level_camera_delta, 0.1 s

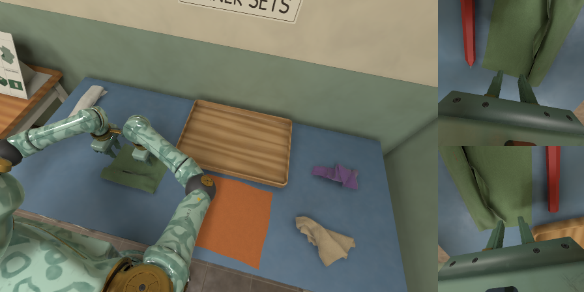R -233 799 426, 1 100 -1, 24 0 97, 30. L -383 798 460, 1 100 0, -24 1 -97, 32. Base. Camera 874, 4 85 53, 100 -5 0

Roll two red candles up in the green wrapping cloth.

R506511523501500500500 L506511525501500500497 B500500500
